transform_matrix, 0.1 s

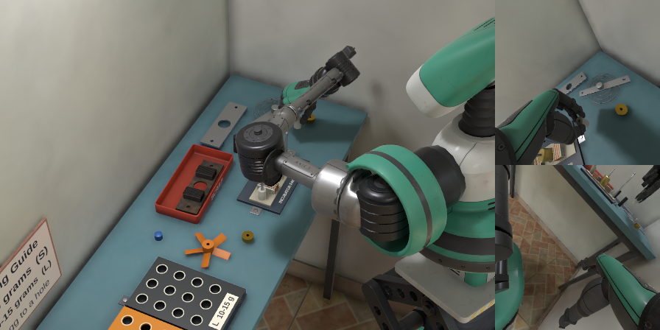R 262 -200 693, 0 0 -100, 70 71 0, 96, tips 15 -12 123, 21 106 124, 4 106 125, -12 107 122, -28 104 102. L 553 13 880, 0 0 -100, -87 -50 0, 8, tips 14 -34 124, 25 -57 126, 6 -57 125, -10 -41 58, -21 -40 53. Base. Camera -554 938 2123, 59 -41 -70, -57 -82 0
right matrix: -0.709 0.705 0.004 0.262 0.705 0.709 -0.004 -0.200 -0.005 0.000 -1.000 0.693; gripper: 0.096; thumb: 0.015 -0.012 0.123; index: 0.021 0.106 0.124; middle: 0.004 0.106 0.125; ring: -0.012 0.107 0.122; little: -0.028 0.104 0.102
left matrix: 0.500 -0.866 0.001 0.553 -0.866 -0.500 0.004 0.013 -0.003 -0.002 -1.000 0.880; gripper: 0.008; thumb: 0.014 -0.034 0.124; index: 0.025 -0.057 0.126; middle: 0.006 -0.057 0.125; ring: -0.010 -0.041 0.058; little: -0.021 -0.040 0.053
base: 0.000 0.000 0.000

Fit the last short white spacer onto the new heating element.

right ring: -0.013 0.107 0.122
left matrix: 0.500 -0.866 -0.002 0.542 -0.866 -0.500 0.006 0.030 -0.006 -0.001 -1.000 0.922; gripper: 0.000; thumb: 0.017 -0.048 0.120; index: 0.023 -0.048 0.123; middle: 0.006 -0.051 0.122; ring: -0.010 -0.042 0.057; little: -0.021 -0.041 0.052
